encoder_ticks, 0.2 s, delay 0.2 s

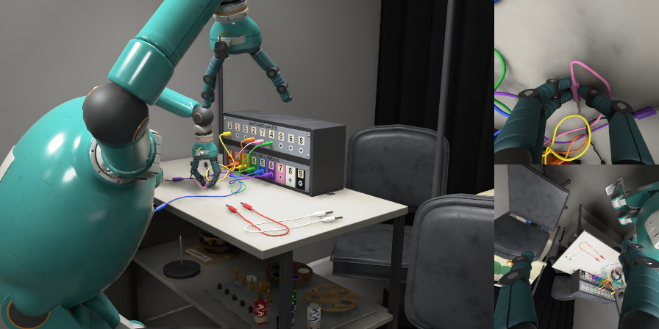R joints 108 128 -29 103 139 -116 -116, 280 -402 392, 25 25 -94, -83 55 -7, 126, tips 0 -75 146, 12 74 147, -12 74 147. L joints 109 108 -91 130 90 -73 14, 389 375 17, 4 7 -100, -84 55 0, 6, tips 0 10 144, 12 -14 146, -12 -12 146. Torso joints 366. Base. Camera -17 -1315 490, 30 92 -23, 95 -31 0
3280,3505,1722,3214,3629,733,731,126,0,-75,146,12,74,147,-12,74,147,3285,3277,1008,3532,3071,1223,2206,6,0,10,144,12,-14,146,-12,-12,146,366,0,0,2048

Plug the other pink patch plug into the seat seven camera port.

3280,3505,1722,3214,3628,733,730,126,0,-75,146,12,74,147,-12,74,147,3329,3211,1053,3518,3112,1118,2133,0,0,-9,134,12,2,139,-12,7,137,366,0,0,2048
